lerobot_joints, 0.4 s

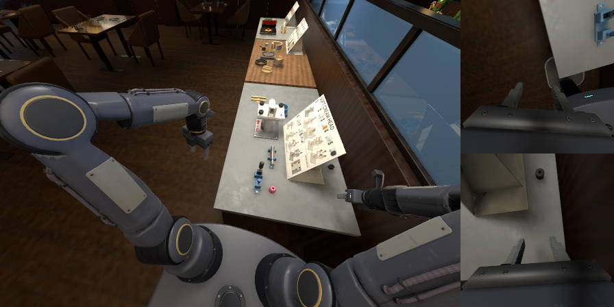R joints 3 23 -35 117 41 19 -79, 426 -388 108, 40 4 -92, 10 -100 -1, 52. L joints 13 13 19 106 -27 73 0, 381 254 239, -12 5 -99, -32 -95 -1, 60. Torso joints 516. Base. Camera 44 21 742, 58 17 -79, 28 -96 0
{"right_j1.pos": 3.4, "right_j2.pos": 22.8, "right_j3.pos": -34.9, "right_j4.pos": 117.0, "right_j5.pos": 41.0, "right_j6.pos": 18.7, "right_j7.pos": -78.9, "right_grip.pos": 47, "left_j1.pos": 12.9, "left_j2.pos": 13.3, "left_j3.pos": 18.9, "left_j4.pos": 106.4, "left_j5.pos": -27.4, "left_j6.pos": 73.1, "left_j7.pos": -0.5, "left_grip.pos": 55, "t1.pos": 515.8, "forward.pos": 0.0, "left.pos": 0.0, "turn_left.pos": 0.0}

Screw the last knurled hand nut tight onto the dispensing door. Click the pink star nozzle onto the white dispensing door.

{"right_j1.pos": 10.1, "right_j2.pos": 37.0, "right_j3.pos": -28.4, "right_j4.pos": 101.8, "right_j5.pos": 46.2, "right_j6.pos": 20.4, "right_j7.pos": -80.6, "right_grip.pos": 47, "left_j1.pos": 0.5, "left_j2.pos": 27.6, "left_j3.pos": 24.4, "left_j4.pos": 105.0, "left_j5.pos": -34.2, "left_j6.pos": 75.5, "left_j7.pos": -1.7, "left_grip.pos": 55, "t1.pos": 515.7, "forward.pos": 0.0, "left.pos": -0.1, "turn_left.pos": 0.0}
